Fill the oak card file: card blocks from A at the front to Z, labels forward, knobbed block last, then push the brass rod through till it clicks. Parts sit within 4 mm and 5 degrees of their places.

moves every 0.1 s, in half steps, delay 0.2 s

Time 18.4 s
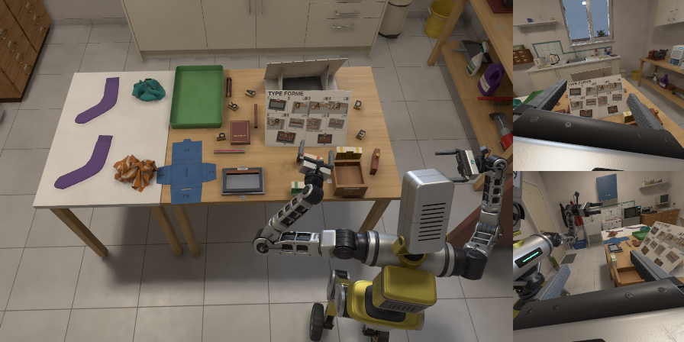C559 R679825454400507500500494600110e733872402 L555804464516507598593533482110e505855387

hold
B500500503
B500500510
B500500521
R498500500 B500500532
L498500498 B500500542
R498500500 B500500551
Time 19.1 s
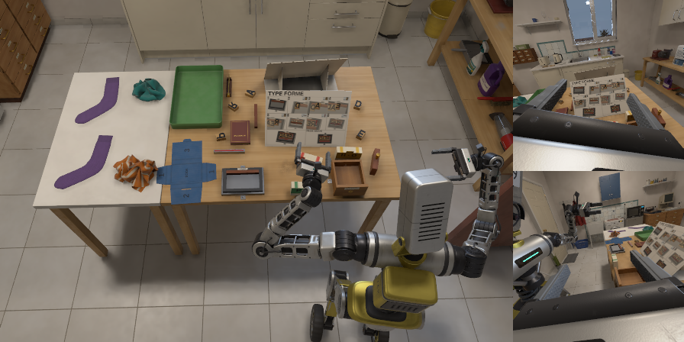C559 R674825456400507496495494600110e732872405 L551804461512507599593533486110e504855383

B500500559
B500500566
R498500500 B500500571
L498500498 B500500576
B500500579
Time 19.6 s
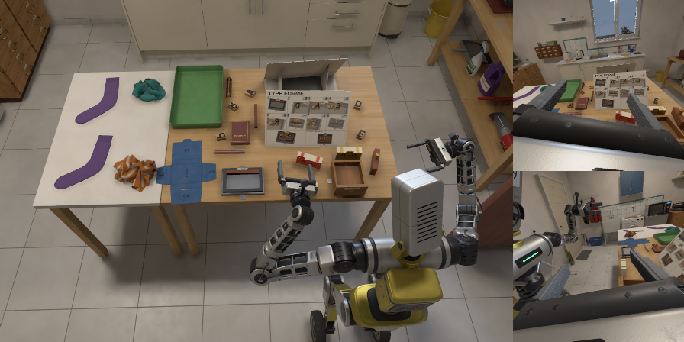C559 R652825463403507475474494596110e720872424 L530804442491507599594533506110e501856358

B500500581
B500500581
B500500580
B500500578
B500500574
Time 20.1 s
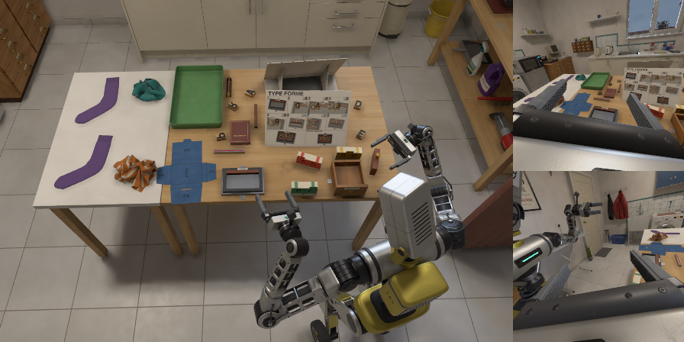C559 R619826465415507448447494585110e696872448 L509804409462507592588533533110e506856321

B500500568
L500500502 B500500561
B500500553
B500500545
R502500502 B500500535
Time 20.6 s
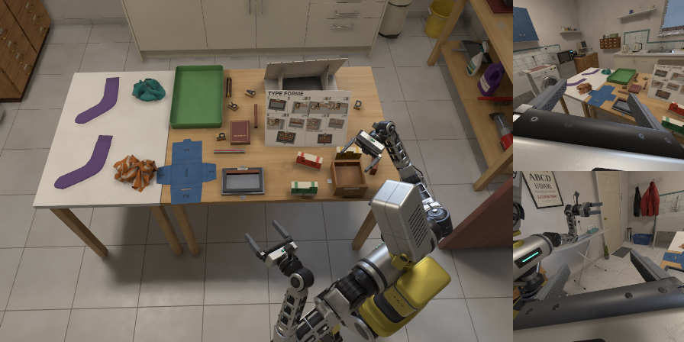C559 R592825459431507428428494569110e669872462 L499804377440507580577533555110e519856290

L500500502 B500500525
B500500515
R502500502 L500500504
hold
hold
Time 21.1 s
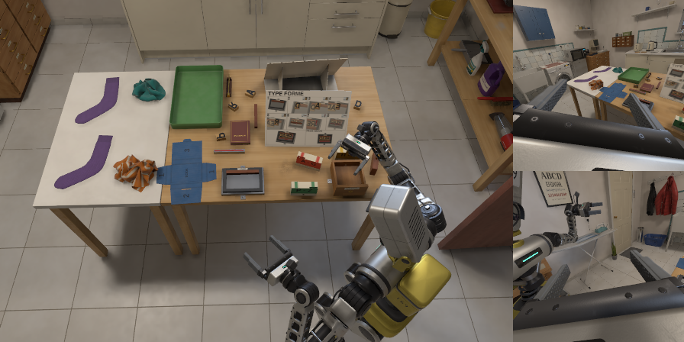C559 R582825455439507421421494561110e656872466 L498804364432507573571533562110e527856278

hold
hold
R492520519503510490500
R484544538506522479494
R476568559507534469500
R472582574508542461497
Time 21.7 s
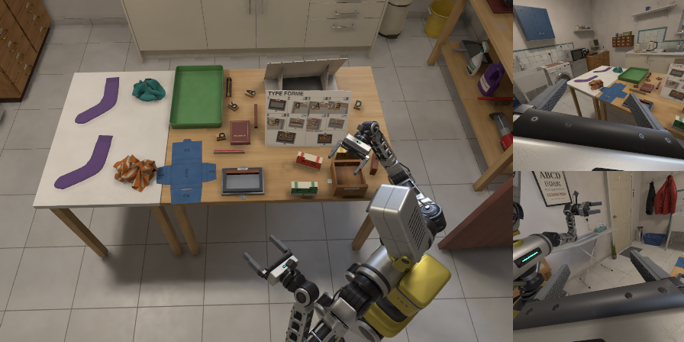C559 R582827456437509423423495563110e657872467 L498805364433507574571533562110e527855277

R469590582509548457500
R471590582511548456496
R473590582511548458500
R475590583511548458497
R477592583511548456500
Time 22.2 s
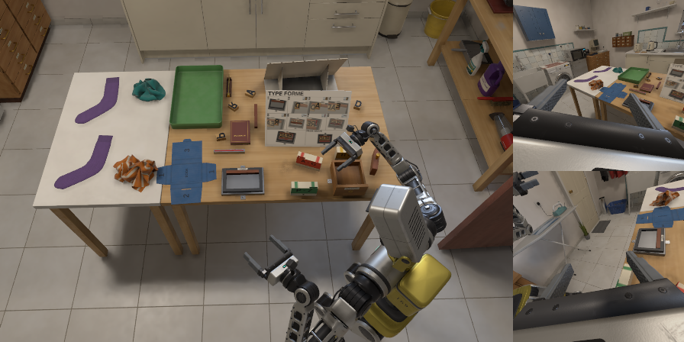C559 R575846473422536449449510585097e666869468 L498804364433507574571533562110e527855277

R479590583511548456496
R479588581509548457500
R481586579509546459500
R484576570510542463500
R487564560508536467496
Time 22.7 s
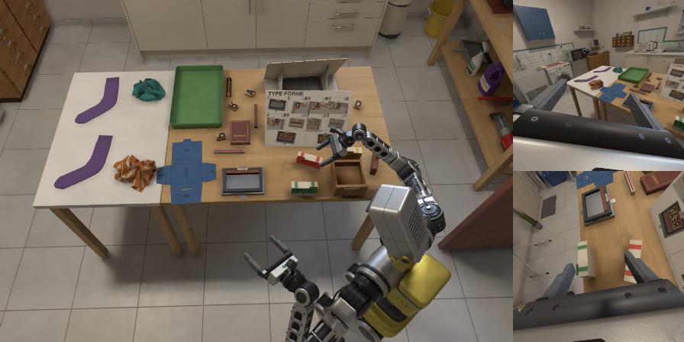C559 R568872497431572491499512599090e663864471 L498804364433507573571533562110e527855277

R489550546507528473500
R492536533506520481500
R496520517503512490500
hold
R500500500
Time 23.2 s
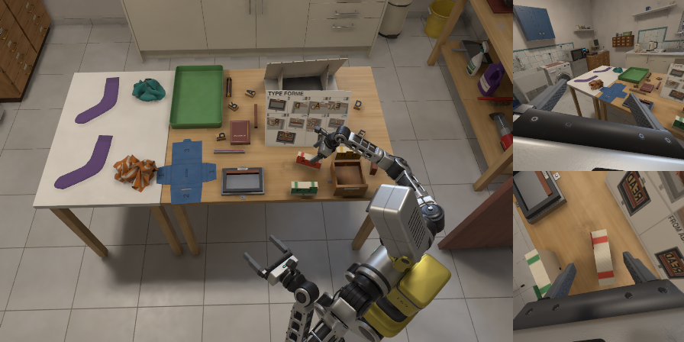C559 R565887511453587513529502596086e651860471 L498804364433507573571533562110e527855277

hold
R500502500500500500480
R496518502
R494536503500502500469e493520491
R492546503
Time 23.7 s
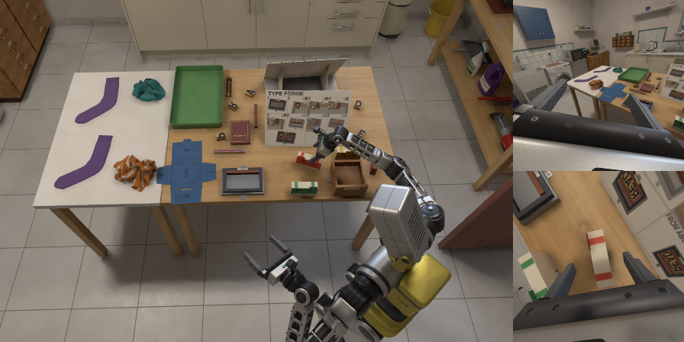C559 R565889512456588515532500595072e650860471 L498804364433507574571533562110e527855277

R490544503502500500495
R492534503
R494524503500500500500
hold
R500504500
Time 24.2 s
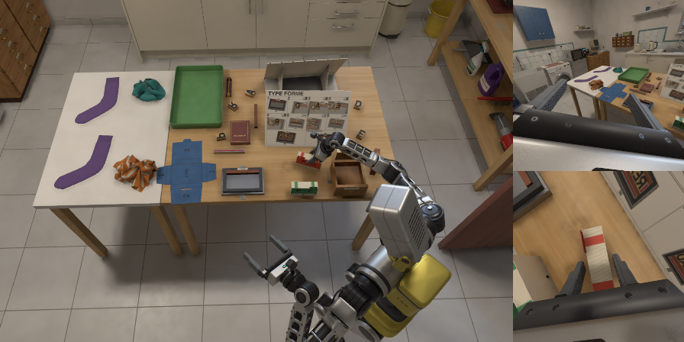C559 R563900513456588516533499594050e648864469 L498804364433507573571533562110e527855277

hold
R500500500500500500460
R498498500500500500460
R500498500500500500461
hold
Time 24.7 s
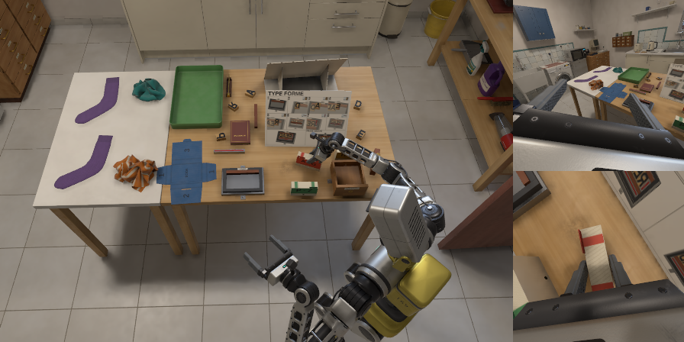C559 R563901513456588515533500594036e648865469 L498804364433507573571533562110e527855277

R500498500
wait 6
R500476500500496500500
R502452498500492500500
R508426495500488500500
R517416490500486500500
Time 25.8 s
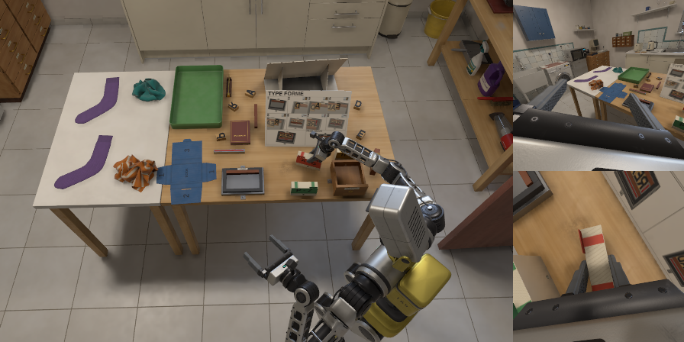C559 R562898513456589515531500595036e648864469 L498804365433507573571533562110e527855277

R544418481500484500500
R569430468500482500500
R581446455500484500500
R584458442500484500500
R583468432498484500500
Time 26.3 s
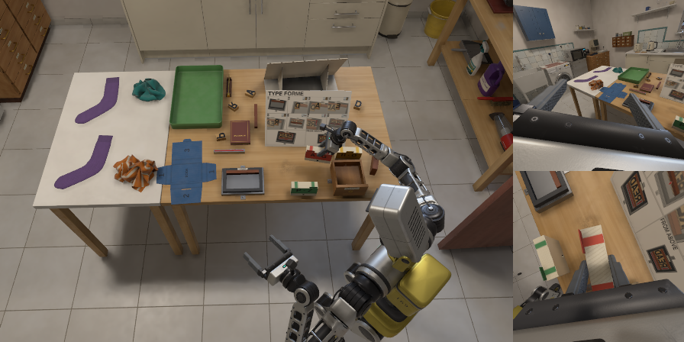C559 R571880509454589509519499598036e655858473 L498805364433507574571533562110e527855277

R582472428498486500500
R582474426498486500500e585498484
R580478427500486498500
R577490429500486498500
R569504436498488500500
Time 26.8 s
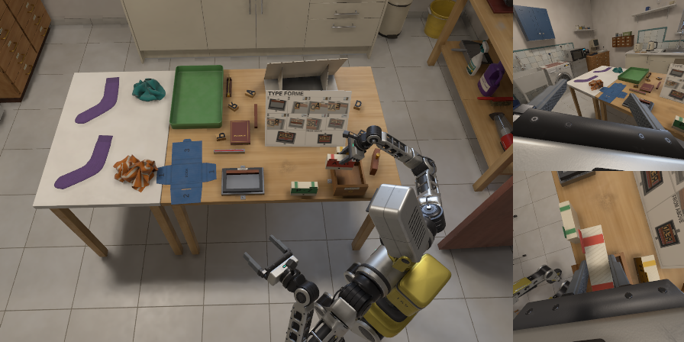C559 R595870490453588503504499600036e679857471 L498805364433507574571533562110e527855277

R545522457498492500500
R522534479
R507534493
R502526498
R502512500
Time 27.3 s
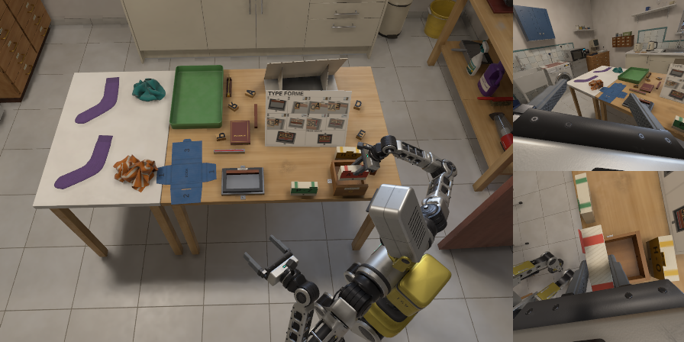C559 R607873479454589499497499600036e697854465 L498804364433507574571533562110e527855277

hold
hold
R500500500
hold
hold
R500500500
hold
R500500500
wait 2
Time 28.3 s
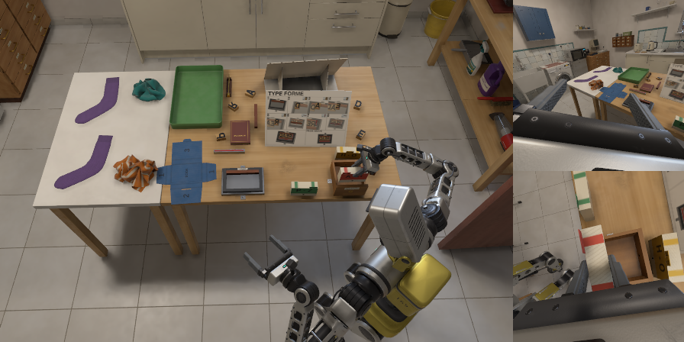C559 R608877479454589499497499600036e699854464 L498804364433507573571533562110e527855277

R502510498499500494500
R502520496499500490500
R500524498499502488500
R498522500501502490500
R494518499
R494516499500500500500
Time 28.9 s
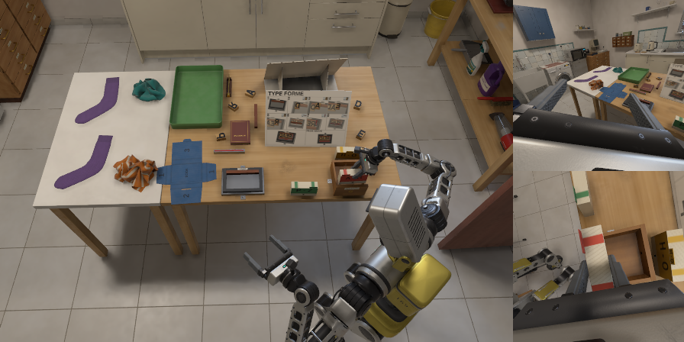C559 R608881479459591499498500600036e697855465 L498804364433507573571533562110e527855277

R496514500499500506500
R502516500499500508500
R504522498501500512500
R506530497501500512500
R506530495
